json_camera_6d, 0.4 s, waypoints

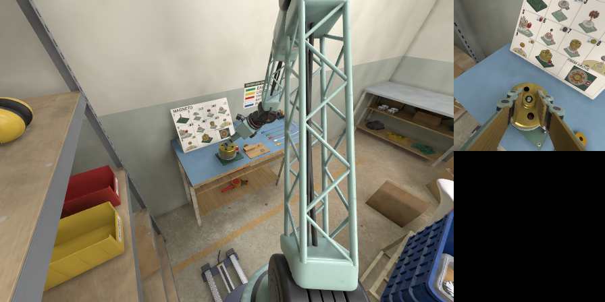R 6 -54 1032, -54 39 74, 51 -55 66, 32. Base. Camera 745, 0 -77 -64
{"arm": {"position": [0.006, -0.054, 1.032], "rotation": [-0.665, -0.741, -0.096, 0.513, -0.546, 0.662], "gripper": 0.032}, "base": [0.000, 0.000, 0.000]}

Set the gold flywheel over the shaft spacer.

{"arm": {"position": [0.007, -0.043, 1.040], "rotation": [-0.665, -0.740, -0.100, 0.510, -0.548, 0.663], "gripper": 0.000}, "base": [0.000, 0.000, 0.000]}
